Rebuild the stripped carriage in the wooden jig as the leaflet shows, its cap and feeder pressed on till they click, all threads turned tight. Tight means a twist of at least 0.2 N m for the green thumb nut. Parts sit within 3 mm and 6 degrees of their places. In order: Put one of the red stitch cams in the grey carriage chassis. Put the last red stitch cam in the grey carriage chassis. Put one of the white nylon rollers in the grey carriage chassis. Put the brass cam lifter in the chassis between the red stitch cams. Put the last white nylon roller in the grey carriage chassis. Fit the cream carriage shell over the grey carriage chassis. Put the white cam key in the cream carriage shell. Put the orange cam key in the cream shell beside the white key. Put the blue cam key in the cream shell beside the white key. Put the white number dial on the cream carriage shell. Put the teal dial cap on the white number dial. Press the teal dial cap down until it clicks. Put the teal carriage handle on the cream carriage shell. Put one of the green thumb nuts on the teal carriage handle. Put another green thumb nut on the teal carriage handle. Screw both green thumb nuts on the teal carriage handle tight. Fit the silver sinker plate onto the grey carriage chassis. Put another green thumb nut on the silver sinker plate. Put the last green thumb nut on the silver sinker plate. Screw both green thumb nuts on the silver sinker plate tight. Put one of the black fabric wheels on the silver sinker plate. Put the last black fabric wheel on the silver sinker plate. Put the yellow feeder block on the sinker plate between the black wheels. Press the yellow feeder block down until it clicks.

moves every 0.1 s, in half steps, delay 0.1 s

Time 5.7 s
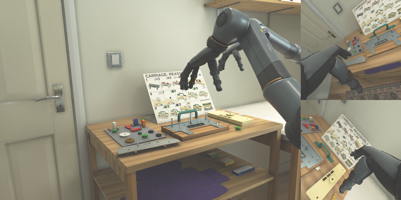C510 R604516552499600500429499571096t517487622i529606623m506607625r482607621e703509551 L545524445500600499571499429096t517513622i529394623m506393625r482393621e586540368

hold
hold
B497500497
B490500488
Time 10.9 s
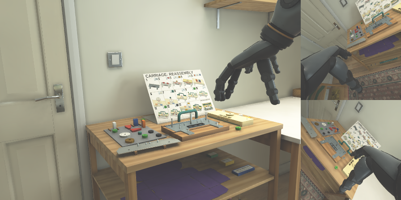C510 R617516498500600500430500571096t517487622i529606623m506607625r482607621e716510495 L557524391500600499570500429096t517513622i529394623m506393625r482393621e600540310

B567496454
R501502502 B568495454
B567495457
B565495460
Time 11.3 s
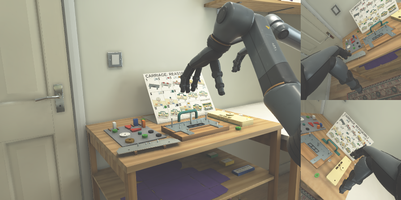C510 R614517531500600500439500579096t517487622i529606623m506607625r482607621e712510514 L541524433500600499561499420096t517513622i529394623m506393625r482393621e574540346

B562496465
L501502497 B557496470
B551497474
B544497478
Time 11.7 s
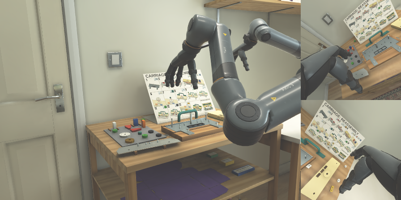C510 R615517561500600500449500586096t517487622i529606623m506607625r482607621e711510533 L531525471500600499551499414096t517513622i529394623m506393625r482393621e555540382

B535497484
R500500496 L501500493 B525498489
B516498496
hold
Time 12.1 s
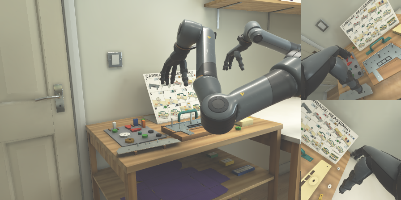C510 R616517576500600499453500588096t517487622i529606623m506607625r482607621e711510544 L528525491500600499547499412096t517513622i529394623m506393625r482393621e545540404

L502500495
hold
R504500498
hold
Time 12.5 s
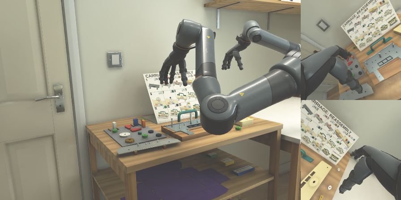C510 R615516575500600500453500588096t517487622i529606623m506607625r482607621e709510546 L527524490500600499547499412096t517513622i529394623m506393625r482393621e544540405

hold
hold
hold
hold
